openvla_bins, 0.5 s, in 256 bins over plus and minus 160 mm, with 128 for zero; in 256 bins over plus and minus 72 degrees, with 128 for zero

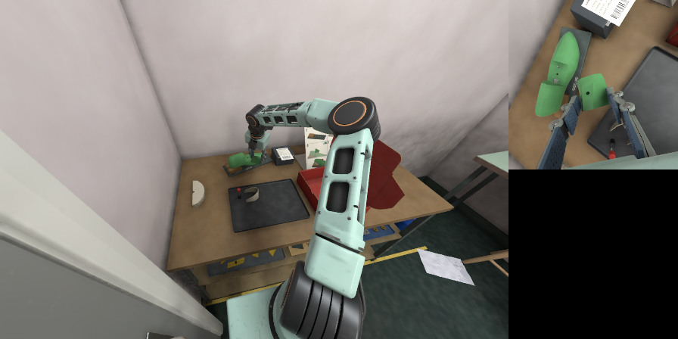R 16 -65 885, 2 49 87, 86 44 -26, 51. Base. Head -13 43. Camera 1527, 0 -73 -68

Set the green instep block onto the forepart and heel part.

93 83 199 137 164 158 74 128 128 128 128 128
